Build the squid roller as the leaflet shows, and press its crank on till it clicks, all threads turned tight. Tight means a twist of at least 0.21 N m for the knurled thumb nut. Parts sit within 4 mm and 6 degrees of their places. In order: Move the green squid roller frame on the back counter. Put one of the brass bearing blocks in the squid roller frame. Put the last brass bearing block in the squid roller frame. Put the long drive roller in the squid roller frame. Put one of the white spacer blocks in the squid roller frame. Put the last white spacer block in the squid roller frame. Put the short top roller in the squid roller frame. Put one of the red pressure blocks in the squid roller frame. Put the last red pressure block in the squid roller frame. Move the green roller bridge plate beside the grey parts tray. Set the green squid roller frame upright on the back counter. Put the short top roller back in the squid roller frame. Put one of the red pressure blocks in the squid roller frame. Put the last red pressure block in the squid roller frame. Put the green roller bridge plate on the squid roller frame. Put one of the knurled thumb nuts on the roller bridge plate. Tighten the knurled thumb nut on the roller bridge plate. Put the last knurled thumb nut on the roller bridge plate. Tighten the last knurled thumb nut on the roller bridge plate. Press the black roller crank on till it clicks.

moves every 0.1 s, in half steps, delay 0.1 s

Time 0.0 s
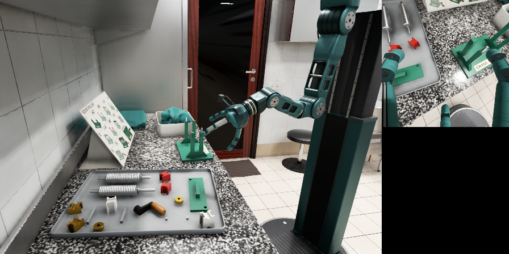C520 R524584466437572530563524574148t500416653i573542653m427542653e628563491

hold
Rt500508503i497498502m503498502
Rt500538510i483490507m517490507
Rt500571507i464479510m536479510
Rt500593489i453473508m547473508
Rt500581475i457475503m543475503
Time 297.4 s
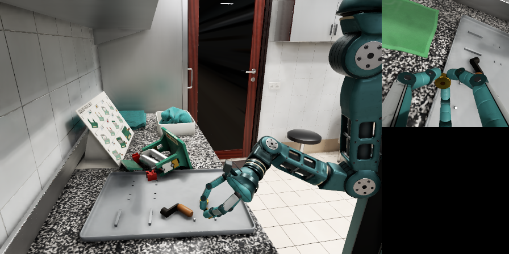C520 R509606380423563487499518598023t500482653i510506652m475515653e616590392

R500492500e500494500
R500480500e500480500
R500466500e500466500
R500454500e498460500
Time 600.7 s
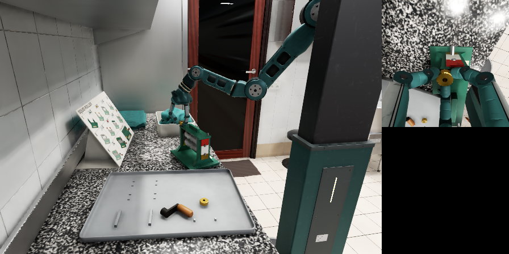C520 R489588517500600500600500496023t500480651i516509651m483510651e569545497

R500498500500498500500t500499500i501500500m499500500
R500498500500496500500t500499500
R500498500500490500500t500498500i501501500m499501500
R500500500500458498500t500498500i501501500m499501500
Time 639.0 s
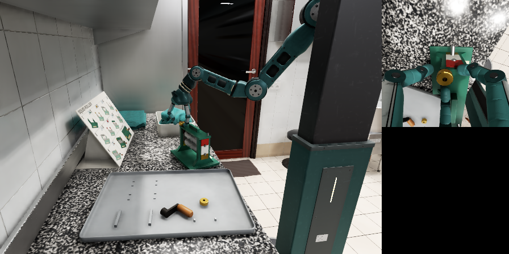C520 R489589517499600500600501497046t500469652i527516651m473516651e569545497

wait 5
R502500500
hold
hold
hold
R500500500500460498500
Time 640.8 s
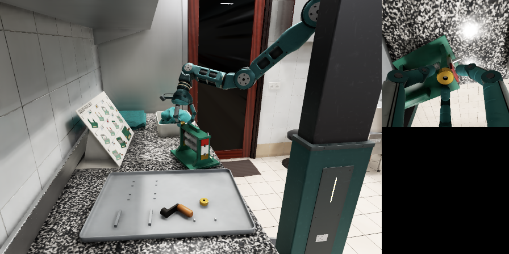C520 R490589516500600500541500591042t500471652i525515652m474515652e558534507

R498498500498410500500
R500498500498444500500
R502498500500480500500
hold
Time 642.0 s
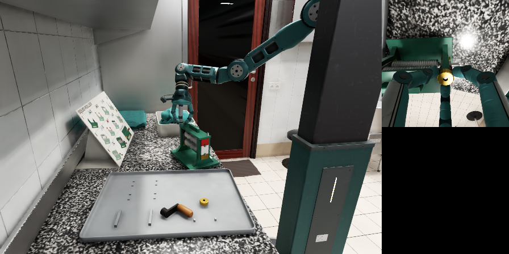C520 R489589517500600500515500599025t500479652i519511652m483510652e553528508

hold
hold
R500498500500502502500
hold
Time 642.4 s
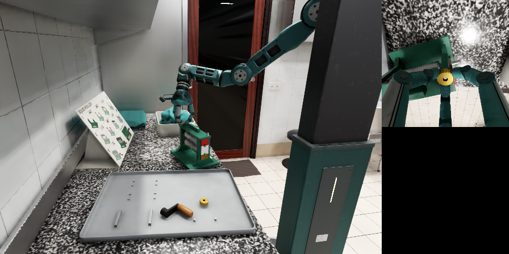C520 R489589517501600500532500595022t500480651i517510651m484509651e556531507

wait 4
R498496500
hold
hold
Rt500495499i495497495m505497495
Rt500481500i509505498m491505498
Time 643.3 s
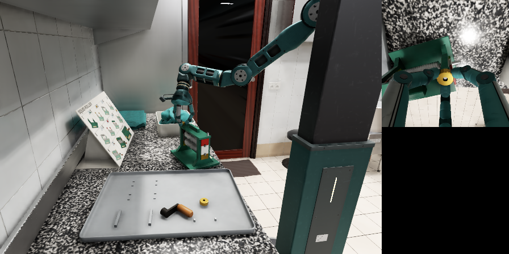C520 R489589517500600500532500595022t500480651i517510651m484509651e556531507

Rt500483499m491505498
Rt500484499i510506497m491505497
Rt500501501i508505502m490506501
Rt500506502i503502503m495503503
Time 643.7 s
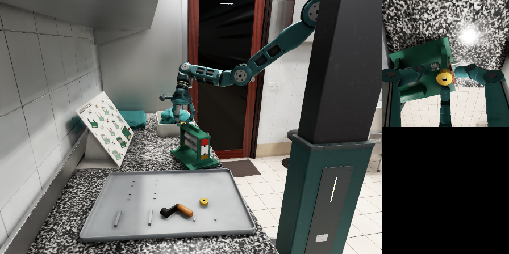C520 R489588517499600500533500595045t500463650i525514648m476514648e556531507

Ri500500504m499501504
hold
Rt500501501
Ri499500501m501499501
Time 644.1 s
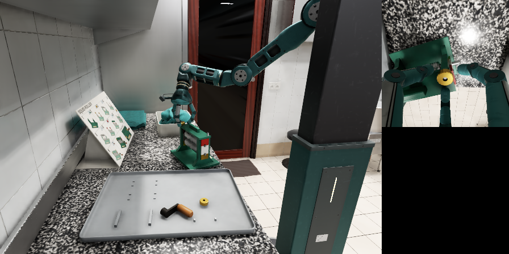C520 R489588517500600500533500594048t500468652i528516651m472516652e556532507

hold
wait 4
R502502500
hold
hold
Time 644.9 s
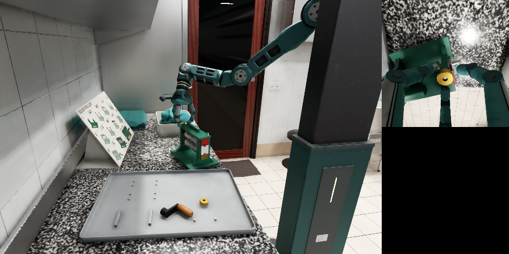C520 R489589517500600500533500594046t500469653i527516652m473516653e556532507

hold
R498484500500500502500
R494468498500500506500
R492464496503498514500
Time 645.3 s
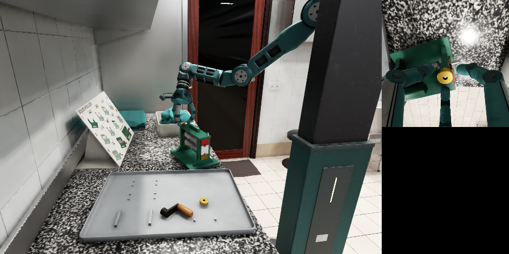C520 R489586517498600500533500594046t500469653i527516652m473516653e556532507

R492470492503496520500
R491476488503496528500
R489480485504496536500
R493484480506496544500
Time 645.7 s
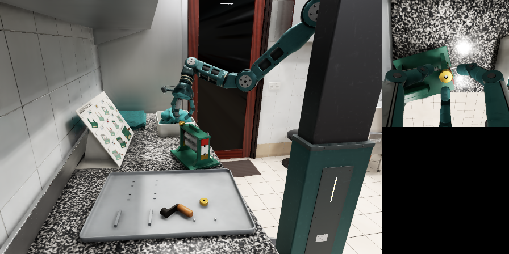C520 R486580515481598503530503595046t500469653i527516652m473516653e561537505

R497484476509496550500
R507482474509494552500
R513480473511496552500
R517478479510498546500
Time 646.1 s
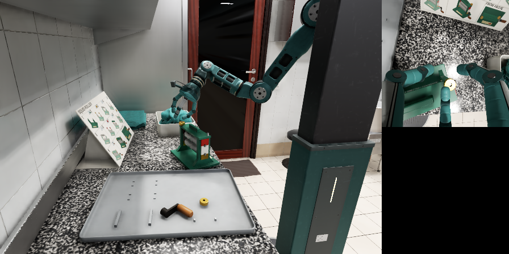C520 R485576510447584507525507597046t500469653i527516652m473516653e576548499

R519478483508498538500
R519478487508500530500
R517480489507502526500
R516482491507502520500
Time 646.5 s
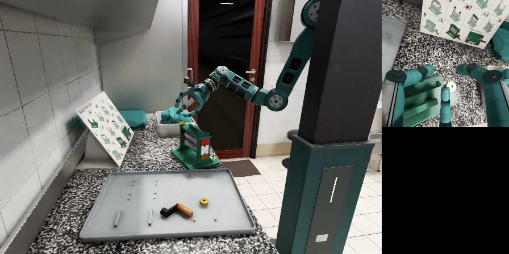C520 R489571506427567512522507597046t500469653i527516652m473516653e591555493

R516486493505500516500
R510492497503500510500
R502498500
hold
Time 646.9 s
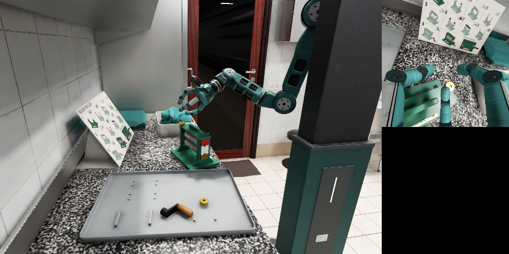C520 R491568505420559515522506597046t500469653i527516652m473516653e598557490

hold
hold
hold
B497500500
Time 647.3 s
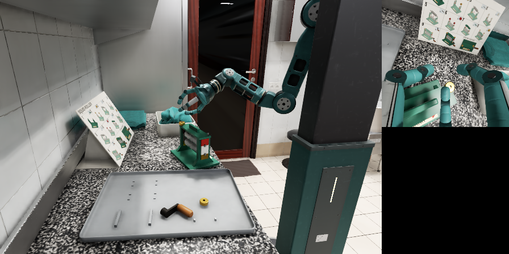C520 R491568505420559515522506597046t500469653i527516652m473516653e598557490

B488500501
B476500503
B463500505
B453500506
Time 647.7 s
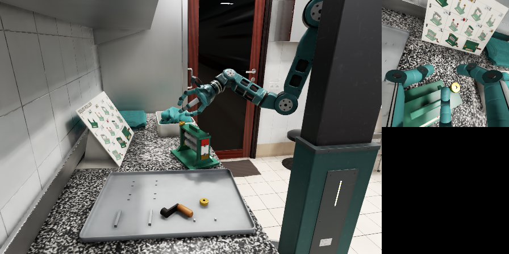C520 R491568501420559514522507597046t500469653i527516652m473516653e599557484

B444500506
B439500507
B436500508
B437499509
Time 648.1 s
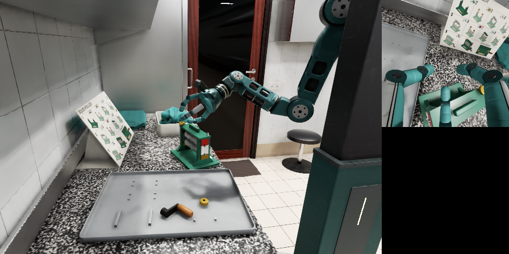C520 R495568470420559512520506598046t500469653i527516652m473516653e602557461

B440499509
B445500506
B452500504
B462500505
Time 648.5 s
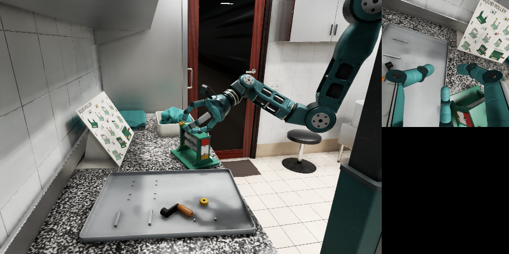C520 R498568442420559511518506598046t500469653i527516652m473516653e605557435

B474500504
B487500502
hold
hold
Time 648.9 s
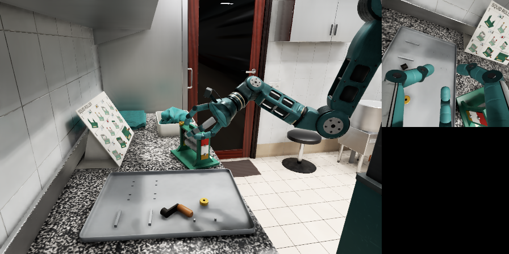C520 R500568431420559510517506598046t500469653i527516652m473516653e607557423

hold
hold
hold
hold
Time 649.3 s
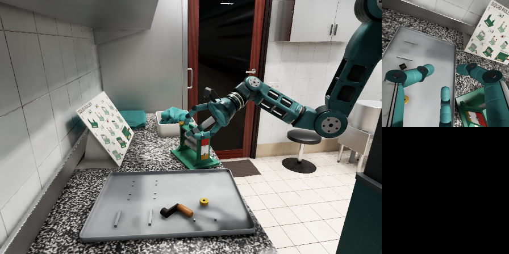C520 R499568432420559510517506598046t500469653i527516652m473516653e607557423

hold
hold
hold
R500502500t500501500m501500500
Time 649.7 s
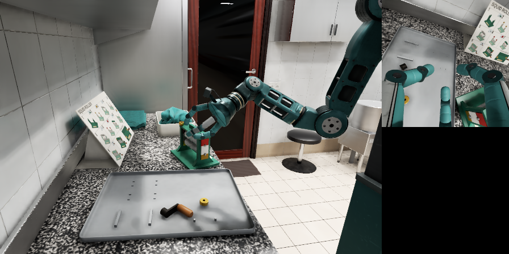C520 R499568432420559510517506598046t500469653i527516652m473516653e607557423

R498514494500498494500t500502500i498499500m502499500
R493528490497498488500t500510497i488493496m512493496
R491538490497498484500t500502500i498499500m502499500
R489544491497496480500t500504499i495497498m506497498
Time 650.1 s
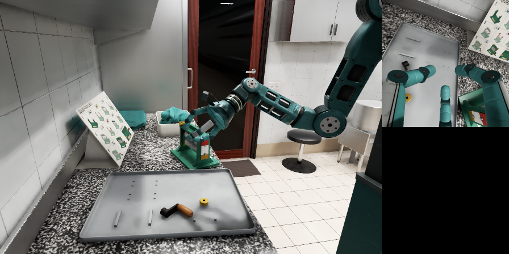C520 R499572431423563508516506599034t500474651i522512651m479512651e606557423

R491554486497494474500t500513495i484491492m516491492
R493562482496494470500t500503499i496498499m504498499
R499574474496494462500t500496502i505503503m495503503
R502582470496494454500
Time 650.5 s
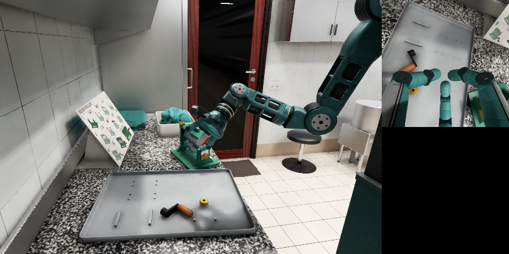C520 R497585427437578504513506599016t500481649i513508648m487508648e599555424

R512584465497492448500
R520578465497492446500m497502501
R525562471499492452500
R527546475500494460500
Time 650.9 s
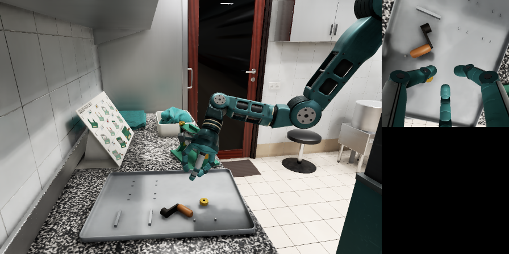C520 R501603420471596499510504599036t500474652i523513652m478513653e586550425

R527532479500496468500
R525522485503496472500
R521514489503496478500
R516510491501498484500
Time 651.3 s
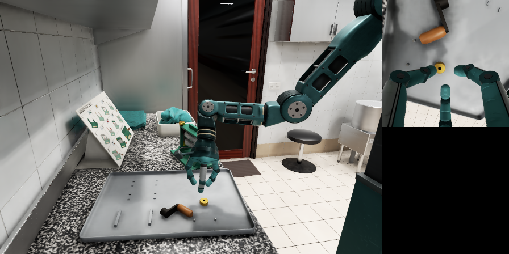C520 R507610416494600500506501600036t500473653i523513652m477513653e578546424

R510506495499498490500
hold
hold
R502518496
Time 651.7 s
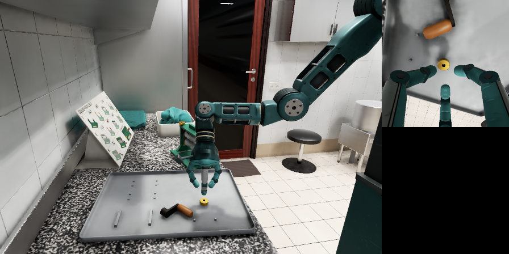C520 R509611415500600500505500600036t500473653i523513652m477513653e575544424

R504536494
R502542496
R500540498
R500532498
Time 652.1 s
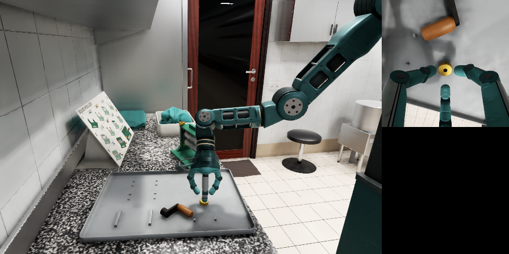C520 R510618414500600500505500600036t500473653i523513652m477513653e574543424

R502526500
R502522500
R500516500
R500508500
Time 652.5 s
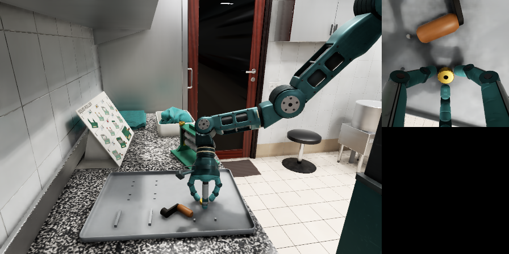C520 R510624414500600500505500600036t500473653i523513652m477513653e572541424

hold
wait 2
Rt500507500i494497500m506497500
hold
hold
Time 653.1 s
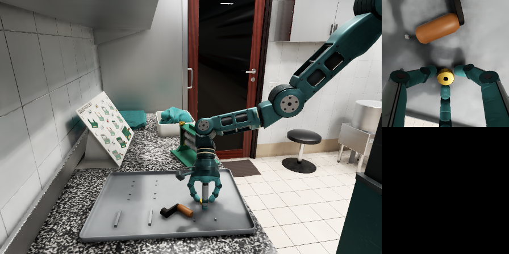C520 R510625414500600500505500600034t500475653i522513653m478513653e571541424

Rt500503500i496498500
Rt500504499i494497499m503498499
Rt500505499i492496498m504498499
Rt500506498i491495497m505497498
Rt500507497i490494495m506496497
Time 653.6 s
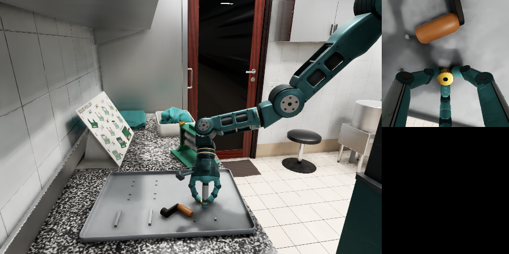C520 R510624414500600500505500600025t500479653i518511654m482511653e571541424

Rt500507496i490494494m508496496
Rt500508495i489494493m508495496
hold
hold
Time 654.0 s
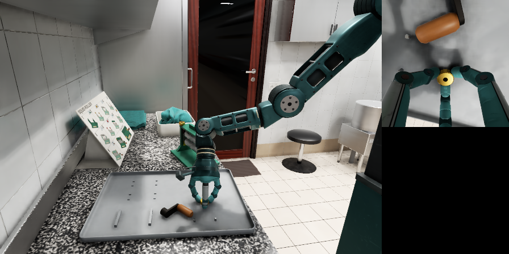C520 R510625414500600500505500600024t500480652i518510652m482510653e571541424

R496482502
R494464504500502502500
R493454510500502504500
R495452512500504506500
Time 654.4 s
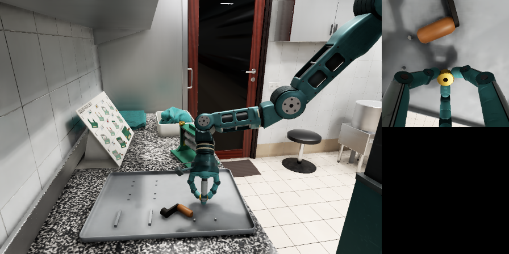C520 R509620415499600500506500600024t500480652i518510652m482510653e573542424

R497466510
hold
hold
hold
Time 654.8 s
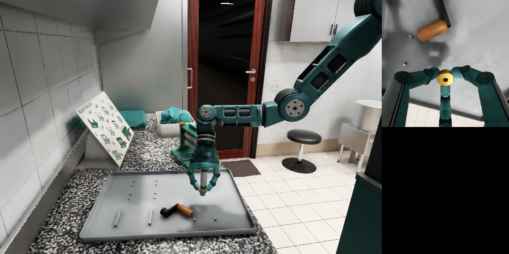C520 R508614416497600500508500600024t500480652i518510652m482510653e576544424

hold
R496484506498502504500
R495468516498504506500
R495458528501506510500
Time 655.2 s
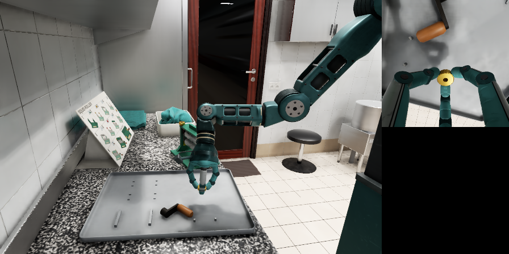C520 R507612417495600499509501600024t500480652i518510652m482510653e576545424

R494452536501508512500
R494442546501510516500
R495434556501512518500
R499434564501514518500
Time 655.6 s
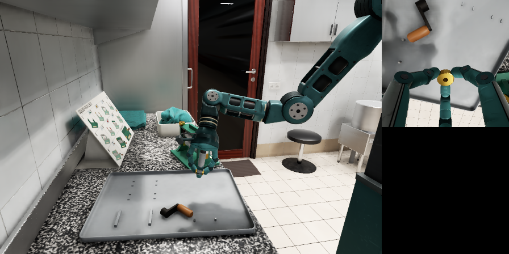C520 R506601426484599501515502599024t500480652i518510652m482510653e581547427

R504436570503516516500
R506444576503516510500
R506450582502518506500
R508458586502518502500
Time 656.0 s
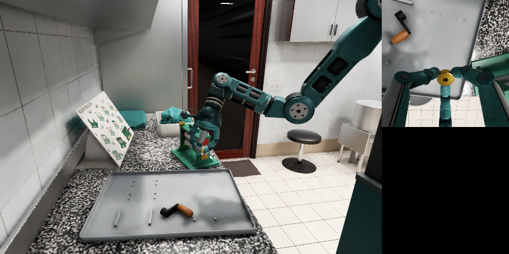C520 R507587442475597504526503596024t500480652i518510652m482510653e585549432

R510466586502518498500
R513476587500518494500
R517486587497518490500
R520498585495518484500
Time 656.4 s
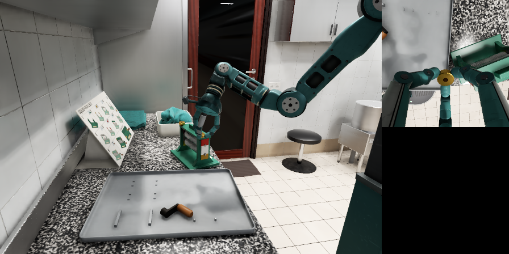C520 R509581461478597507539502592024t500480652i518510652m482510653e584546440

R522506579493518480500
R522508569491516480500
R521508557491512480500
R520506545493510484500
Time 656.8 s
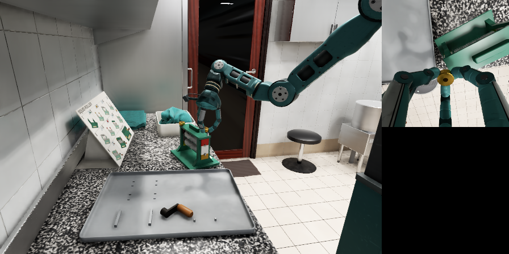C520 R515582477492600503551501586024t500480652i518510652m482510653e580540450

R520504533495508488500
R513502519498506492500
hold
hold
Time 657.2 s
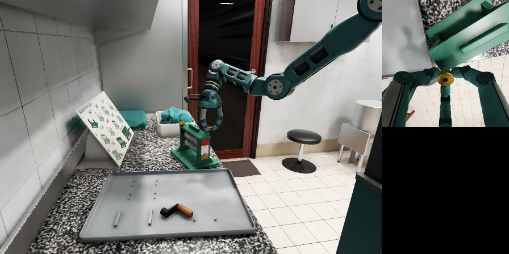C520 R518583483500600500555500584024t500480652i518510652m482510653e578535456

hold
hold
R498506500500498498500
R496512500500498494500
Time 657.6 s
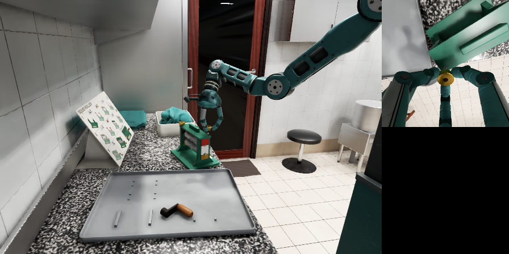C520 R518583483500600500555500583024t500480652i518510652m482510653e578535456

R496512500500500494500
R498512500
R500514500
R500514500
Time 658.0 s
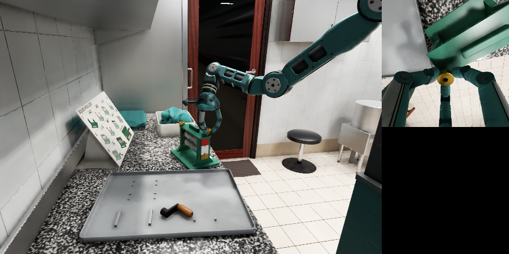C520 R517586483504600500555498584024t500480652i518510652m482510653e576533456

R500508500
hold
hold
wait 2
R498500498
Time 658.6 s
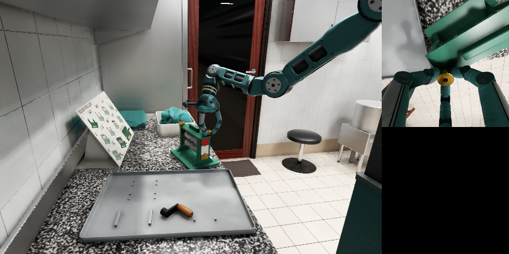C520 R517588483504600500555498584024t500480651i518510652m482511653e576533456

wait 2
R500500498500536504500
R502500500502572508500
R502500498502586506500t500500502i499499501m502499500
R502500498500588502500t500500503i499499502m503498500
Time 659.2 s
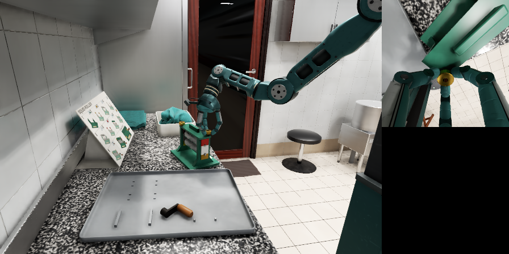C520 R518588483501600500580500561024t500480652i518510652m482510653e580538453

R500500498500586500500t500501503i498499502m504498499
R500502500502586500500t500503501i495497500m505497498
R500502500502586500500t500504498i493496497m506497497
R500502500500580502500t500505496i491495495m506496497
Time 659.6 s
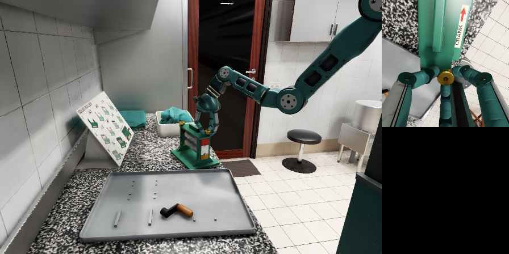C520 R518587483500600500600500500026t500479655i519511655m482510653e586545446

R498502500500550502500
R498500500500520500500t500502498i498499498m501500500
Rt500502497i497498496m501499499
Rt500504497i496497496
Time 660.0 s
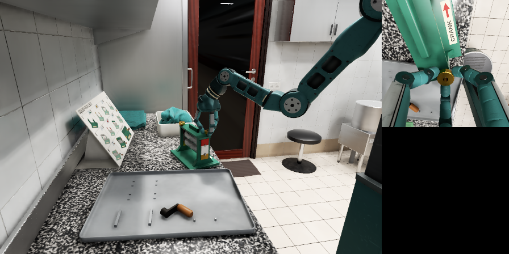C520 R518588483500600500595500470026t500479653i519511654m482510653e587547442

Rt500503498
R500500498502498500500t500501500i499499500m501499500
R500498498500496500500t500499501i501500501m500500501
R500498498500496500500t500498501i501501501m499501500
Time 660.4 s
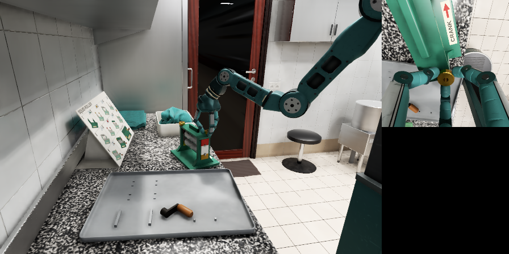C520 R517588483500600500596500471027t500479652i520511652m481511653e587547442

R500500500500490500500t500497501i501501501m498501500
R502502500500454500500t500497500i502501500m497501499
R502500500500414498500t500494500i505503500m495503500
R500500502500396500500t500496500i504502500
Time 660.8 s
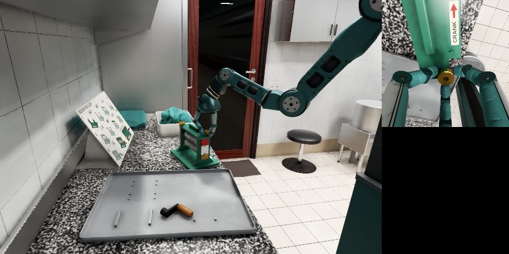C520 R518588483500600500600500495032t500476653i522512653m479512653e587547443

R498500502498392500500i502501499
R500500502498392500500
R500498502500392500500
R498498502500392502500
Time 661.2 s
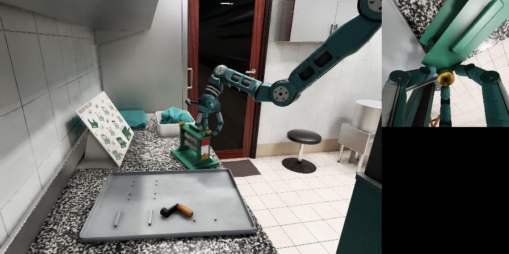C520 R518588483501600500573499568039t500472653i524514653m476514653e582540452

R498498500498400500500m501500499
R500498498498436500500
hold
hold
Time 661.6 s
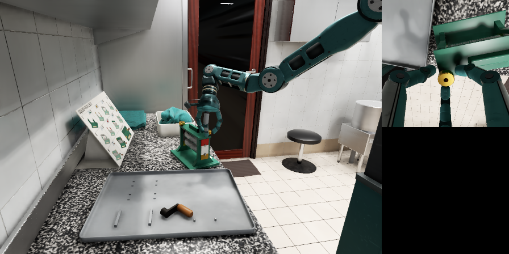C520 R517588483500600500523501597038t500472653i524514652m477514652e573529458

hold
hold
hold
R500502504
